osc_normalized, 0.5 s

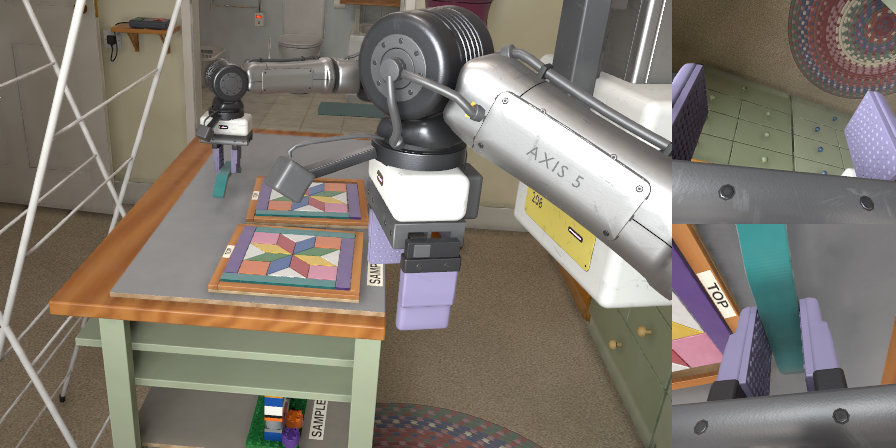R 553 -501 946, 0 0 -100, 97 -24 0, 23. L 420 368 1156, 0 0 -100, 0 -100 0, 94. Base. Camera 563 834 1419, -16 -90 -41, -99 16 5

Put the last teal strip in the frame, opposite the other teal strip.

[-0.250, -0.083, 0.061, 0.008, 0.004, -0.511, 0.56, 0.000, 0.000, 0.000, 0.000, 0.000, 0.000, -1.00, 0.000, 0.000, 0.000]
